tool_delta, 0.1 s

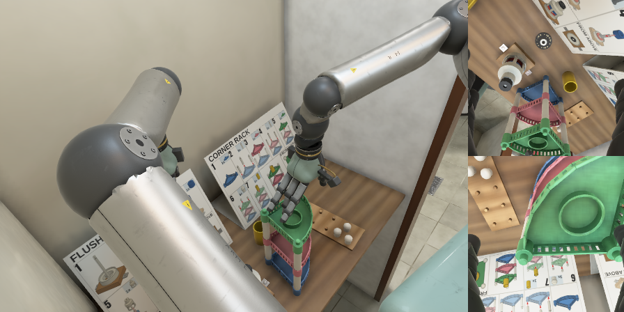R 113 620 551, -2 100 1, -79 -1 -62, 126, tips 0 -73 146, 23 101 131, 0 71 147, -23 101 131. L -216 539 519, 1 100 -1, -3 1 100, 126, tips 0 76 145, 23 -74 147, 0 -74 147, -23 -74 147. Base. Camera 916, -8 64 76, 99 12 0

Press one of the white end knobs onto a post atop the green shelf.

R507463501500501482484t500510499i500502498m500490499r500502498 L499501500 B500500500
